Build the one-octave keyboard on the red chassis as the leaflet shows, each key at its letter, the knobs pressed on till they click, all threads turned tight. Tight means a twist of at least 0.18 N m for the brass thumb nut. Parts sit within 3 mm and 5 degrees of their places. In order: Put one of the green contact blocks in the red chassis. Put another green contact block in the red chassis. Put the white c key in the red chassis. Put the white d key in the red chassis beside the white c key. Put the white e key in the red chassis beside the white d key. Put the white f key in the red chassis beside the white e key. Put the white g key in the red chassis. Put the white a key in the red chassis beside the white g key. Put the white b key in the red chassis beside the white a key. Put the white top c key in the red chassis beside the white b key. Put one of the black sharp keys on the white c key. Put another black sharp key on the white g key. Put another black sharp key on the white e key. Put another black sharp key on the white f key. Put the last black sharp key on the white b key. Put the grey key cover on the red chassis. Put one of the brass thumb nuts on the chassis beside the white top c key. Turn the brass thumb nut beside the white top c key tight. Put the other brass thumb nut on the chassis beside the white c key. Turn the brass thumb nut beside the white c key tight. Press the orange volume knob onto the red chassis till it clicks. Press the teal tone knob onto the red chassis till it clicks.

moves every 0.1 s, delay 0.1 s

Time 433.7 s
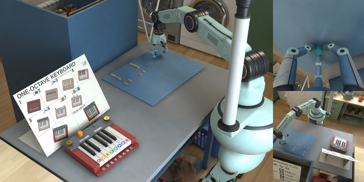C536 R533783727500600500402500519027t500479647i518511647m481511647e575691656

Rt500505500i495497500m505497500
Rt500505500i496497500m505498500
Rt500501499i498499499m501499499
Rt500509495i487493493m513493493
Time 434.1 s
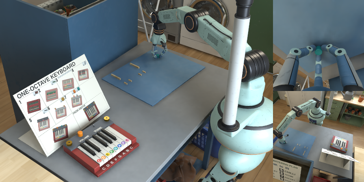C536 R533783727500600500402500519019t500483647i515509647m484509647e575691656

Rt500518490i476486484m524486484
Rt500525485i469482476m531483477
Rt500524486m529484478
R500497500m528484479
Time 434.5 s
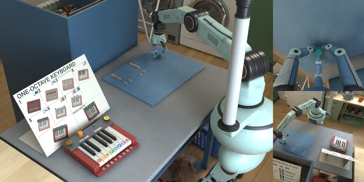C536 R533783727500600500402500519014t500485645i513508646m487507645e575691656

R500493500
R500487500
R500484500
R500485500
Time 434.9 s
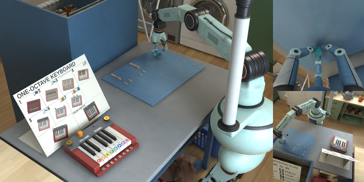C536 R533778727500600500402500519014t500485645i513508646m486507645e576688656

R501490500
R500495500499500499500
hold
Ri471482477m528486480
